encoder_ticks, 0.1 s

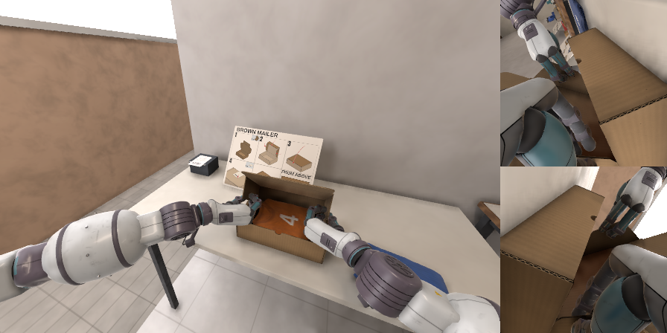R joints 72 50 -61 127 -8 -38 -15, 739 -66 120, 98 -8 -19, 10 99 5, 0, tips 21 39 152, 30 56 152, 5 57 153. L joints 62 63 -46 123 29 -11 -46, 739 177 122, 98 -10 -19, 9 99 -5, 9, tips 22 -33 152, 31 -62 153, 7 -62 152. Torso joints 372. Base. Head 17 29. Camera 243 26 548, 84 25 -49, 29 -96 0
2870,2613,1357,3494,1962,1617,1881,0,21,39,152,30,56,152,5,57,153,2749,2769,1526,3448,2379,1922,1526,9,22,-33,152,31,-62,153,7,-62,152,372,0,0,2048,2238,2380

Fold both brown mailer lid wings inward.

2869,2612,1358,3493,1961,1617,1882,0,26,64,143,29,43,146,7,49,148,2662,2800,1601,3506,2346,1914,1555,33,22,-24,153,30,-82,154,6,-79,153,372,0,0,2048,2237,2380
